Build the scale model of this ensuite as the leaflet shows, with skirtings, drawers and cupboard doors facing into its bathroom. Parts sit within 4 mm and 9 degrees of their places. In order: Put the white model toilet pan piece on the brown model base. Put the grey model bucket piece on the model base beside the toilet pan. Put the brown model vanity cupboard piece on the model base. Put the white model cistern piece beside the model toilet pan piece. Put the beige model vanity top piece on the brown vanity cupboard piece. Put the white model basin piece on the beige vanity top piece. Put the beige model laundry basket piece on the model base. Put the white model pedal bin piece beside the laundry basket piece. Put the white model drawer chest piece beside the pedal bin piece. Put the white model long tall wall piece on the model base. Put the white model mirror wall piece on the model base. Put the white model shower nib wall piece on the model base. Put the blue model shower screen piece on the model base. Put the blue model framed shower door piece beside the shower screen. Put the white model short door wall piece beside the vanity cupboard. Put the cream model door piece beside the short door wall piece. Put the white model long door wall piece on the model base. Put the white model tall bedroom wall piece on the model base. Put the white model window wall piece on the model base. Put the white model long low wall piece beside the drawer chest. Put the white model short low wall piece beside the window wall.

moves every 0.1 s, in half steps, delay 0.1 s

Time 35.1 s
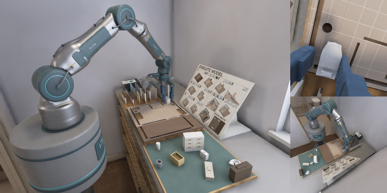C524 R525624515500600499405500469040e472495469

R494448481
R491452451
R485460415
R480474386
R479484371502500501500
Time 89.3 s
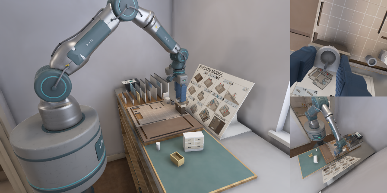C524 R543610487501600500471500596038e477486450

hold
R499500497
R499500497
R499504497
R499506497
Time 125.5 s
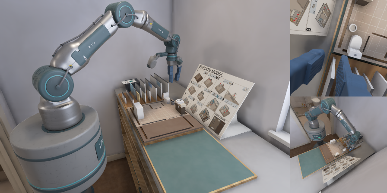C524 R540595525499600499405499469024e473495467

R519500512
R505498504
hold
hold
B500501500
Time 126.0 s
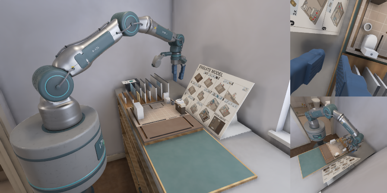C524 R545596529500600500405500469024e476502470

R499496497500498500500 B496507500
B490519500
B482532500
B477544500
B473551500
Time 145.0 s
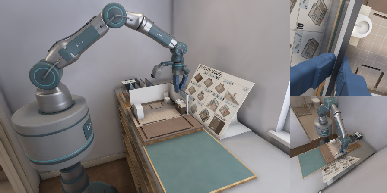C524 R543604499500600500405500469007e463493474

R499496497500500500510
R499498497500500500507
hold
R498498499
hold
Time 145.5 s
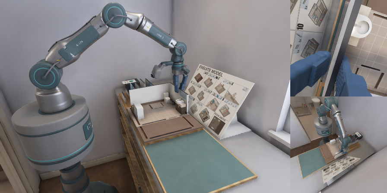C524 R543604499500600500405500469014e463493474

R496498499
hold
R495496496
R495496496
hold
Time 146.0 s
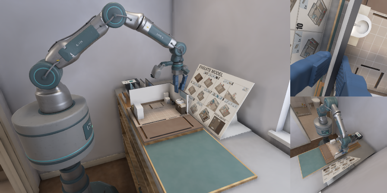C524 R543604499500600500405500469014e463492474

hold
hold
R498484499
R498468499
R498448499
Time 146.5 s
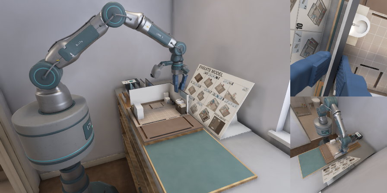C524 R543602499500600500405500469014e463492474

R496436499500502500503
R491434501502510501500
R486442506502522501500
R473462513499540502500
R464478522500558502500
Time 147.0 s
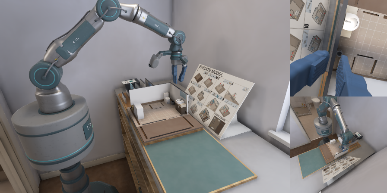C524 R541588500501600501402501480017e458485472

R457490528500570500500
R455496528500576500500
R452502528500578500500
R453506529502580500500
R453508529502580499500
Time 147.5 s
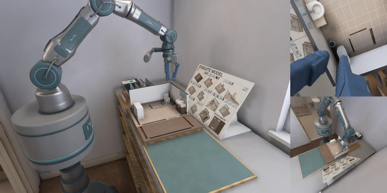C524 R530587507501600500409501542017e452479475

R454508528501580502500
R453510528501580502500
R454508530501578501500
R453508527501578498500
R453508529501580498500
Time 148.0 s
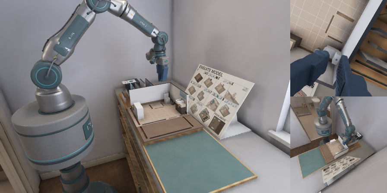C524 R519590515501600500459500591017e446475479

R454510528500580500500
R453510529502578500500
R454510527502578500500
R454508527500580500500
R453510529500580500500
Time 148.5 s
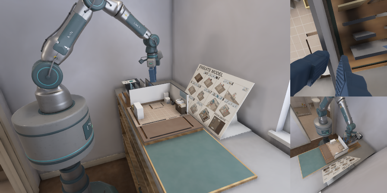C524 R507593523501600500528500596017e441473483

R453516528500578500500
R454522528502578499500
R456528528502578499500
R456540527500574500500
R462552521500564500500
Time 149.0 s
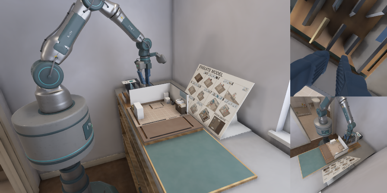C524 R496600530501600500584499555017e437472488

R474552513500542500500
R487542505500522500500
R494522500
hold
hold
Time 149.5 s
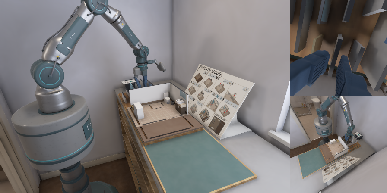C524 R492610533501600499595499530017e439477493

R499496497
R499500497
R499512497
R497524497
R497532497502500501500
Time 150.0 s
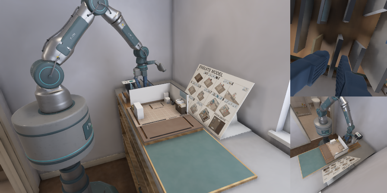C524 R492612533501600499595499531017e439477493

R497534497
R497528497
R494520498
R496508499
hold
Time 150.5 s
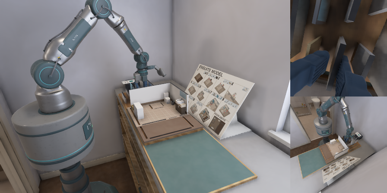C524 R491620533501600500595499531017e443482495

hold
R499498497501500498483
hold
hold
hold
hold
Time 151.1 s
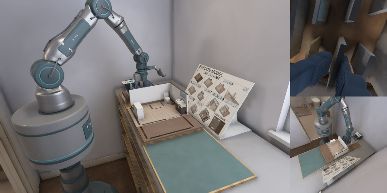C524 R491620533501600500595499531007e443482496

hold
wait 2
R499496497500500500500
R499494497
R499486497
R498476499
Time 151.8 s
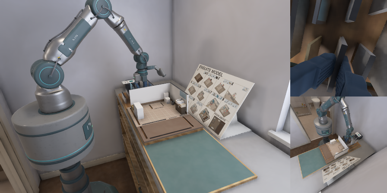C524 R491619533501600500595499531007e443482496

R498460499
R499446497
R498420493
R499398489
R504380482
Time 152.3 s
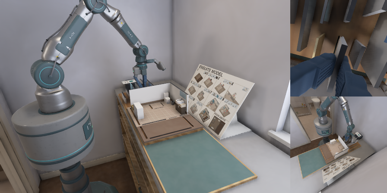C524 R491606533502600500595498531007e438475492

R509376473
R512376462
R517382449
R521394433
R525410422
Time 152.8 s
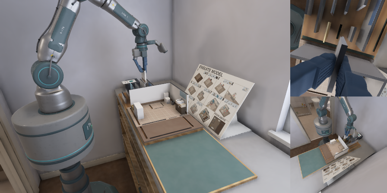C524 R494576524502600500595498531006e427462479

R525440422
R523474428
R522516440
R517550453
R511586466
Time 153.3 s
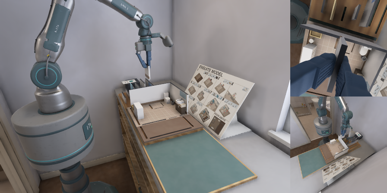C524 R501568506501600500595499531006e424458469

R505610477
R502622488
R499622496
R497610497
R497594497
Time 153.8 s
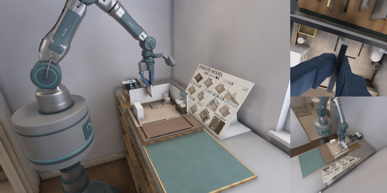C524 R502598502501600500595500531006e437467473

R499568497
R499546497
R499520497
hold
hold
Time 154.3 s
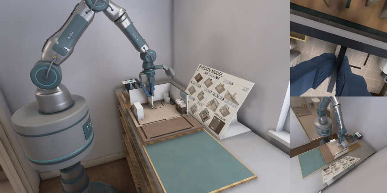C524 R502611502501600500595499531006e445474477

R498496499
R497500503501500498500
R494502504
R495504503
R497504501
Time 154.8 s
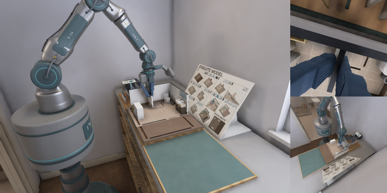C524 R502612503502600500595498531006e445474477

R498506499
R499506497
R499506497
R499504497
R498504499
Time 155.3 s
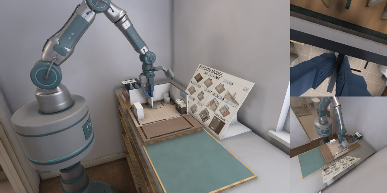C524 R502614503502600500595498531006e446475478

R496504499
hold
R499500497
hold
hold
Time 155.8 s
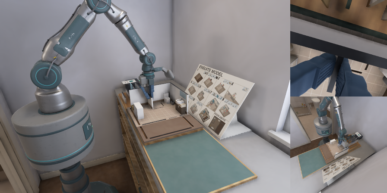C524 R502615503502600500595498531006e447476478

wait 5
R499498497500498500510
R499498497500498500507
hold
hold
R498498499
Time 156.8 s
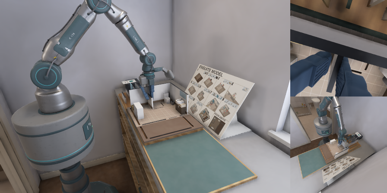C524 R502615503502600500595498532014e447476478

R500498500
R502498501
R503498499
hold
hold
hold
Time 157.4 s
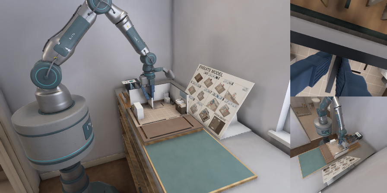C524 R503616503502600500595498532014e448477478

R498482499
R498466499
R498444499
R496430499500500500506
R495416503
R492414510
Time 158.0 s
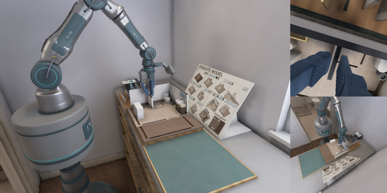C524 R502606504502600500595498532014e442471476

R481432534
R467456561
R453486592
R443506610
R439524617
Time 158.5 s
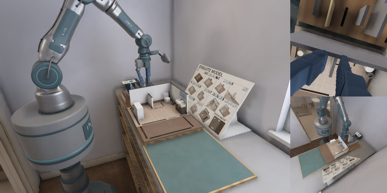C524 R496592515502600500595498531020e433466478

R439530615502502501500
R439534615
R438534614
R438534616
R440534615
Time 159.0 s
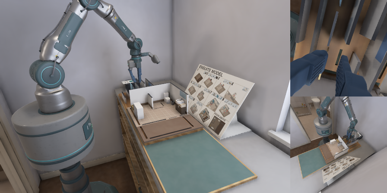C524 R481600545502600500595498531020e430472496

R444534608
R448532597
R460528573
R474520548
R489510522501500503500
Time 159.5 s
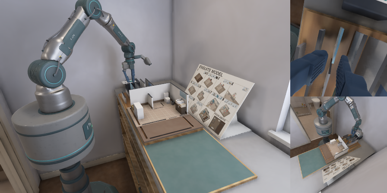C524 R468608572502600499595498531020e426482512

hold
R499498497502500501500
hold
hold
R498510499
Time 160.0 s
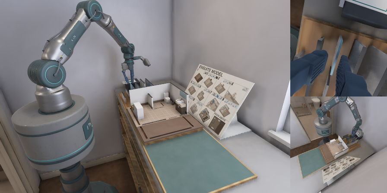C524 R466610574501600500595499531020e426484514

R498524499
R497536497
R497536497
R495528496
R495518496
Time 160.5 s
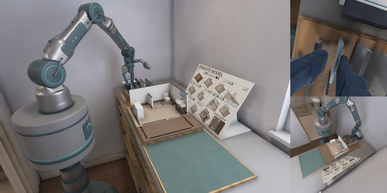C524 R466617575501600500595499531020e427488516

R497508497
hold
hold
R499496497500500500480
hold
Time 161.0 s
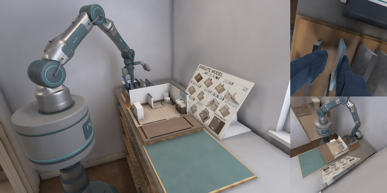C524 R466620574501600500595499531020e428489517

hold
hold
hold
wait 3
R498488499
R498474499
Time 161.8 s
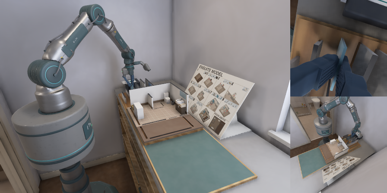C524 R466620574501600500595499531003e428489517

R499456497
R499442497
R499424496
R503410490
R520404471
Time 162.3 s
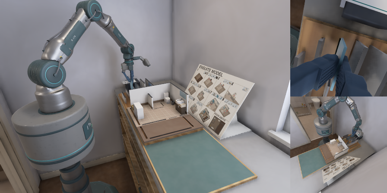C524 R466608574501600500595499531003e425483513

R540406448500500500500
R557414428
R565420416
R571430411
R574436408
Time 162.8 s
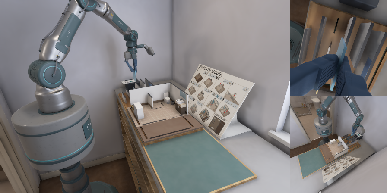C524 R477586561501600501595499531003e424471499

R574438406
R575438406501500498500
R575438406
R574438408
R574444408
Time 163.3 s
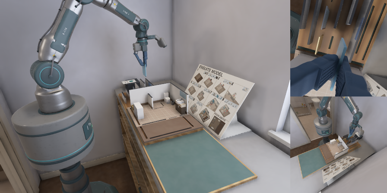C524 R496571538501600502595498531002e428465484

R571454411
R564476418
R557502428499500497500
R544536441
R536564455
